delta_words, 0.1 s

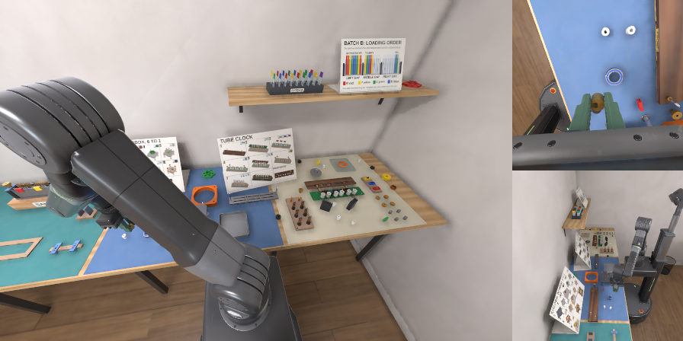R -480 590 349, 0 100 0, -3 0 100, 18. Base. Head -9 41. Camera 723, 0 66 75, 100 0 0

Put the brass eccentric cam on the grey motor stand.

R right 12 up 5 away 6 cw 9 close 17 B500500500
